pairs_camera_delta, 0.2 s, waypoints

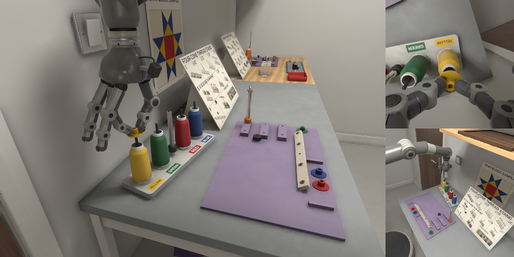R -137 -9 551, 1 91 41, -71 29 -64, 10, tips 0 -16 175, 30 96 176, 0 16 177, -30 99 175. Base. Camera 404, -4 -90 -44

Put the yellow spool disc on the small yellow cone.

position x=+0 y=+6 z=+3 grip=-10 thumb thumb_x=+0 thumb_y=+10 thumb_z=-4 index index_x=+0 index_y=+0 index_z=+0 middle middle_x=+0 middle_y=-15 middle_z=-6 ring ring_x=+0 ring_y=+0 ring_z=+0 | base forward=+0 left=+0 turn_left=+0.0
